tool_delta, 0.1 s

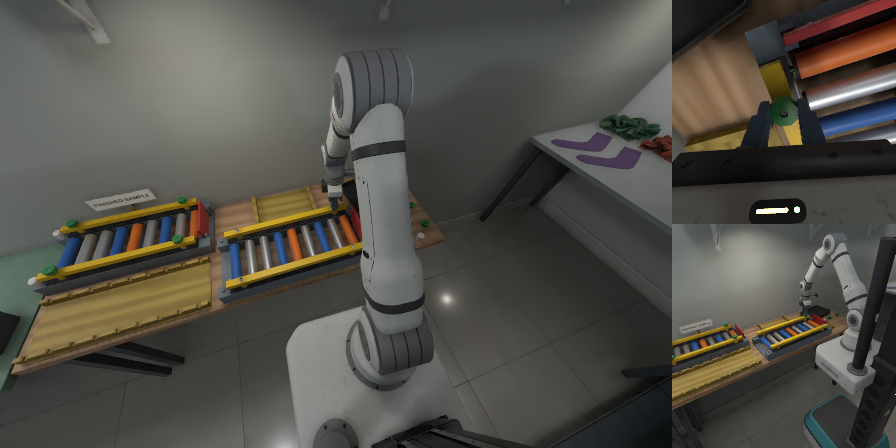R -6 641 591, 0 100 0, 8 0 -100, 29. Base. Camera 740, 0 79 61, 100 0 0

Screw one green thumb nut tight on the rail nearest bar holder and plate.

R500500500500500557490 B500500500
